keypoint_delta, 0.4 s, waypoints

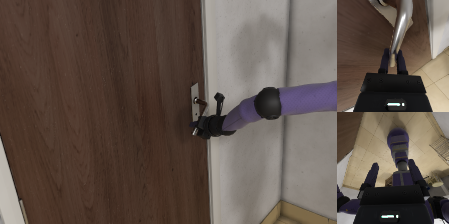R 527 678 1471, 0 100 0, 99 0 12, 68. L 25 898 1435, -52 44 73, 74 66 13, 16. Camera 1861, -4 50 86, 100 7 0

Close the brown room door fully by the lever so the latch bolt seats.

R500500500499500501499500500 L501490501476495485503514492
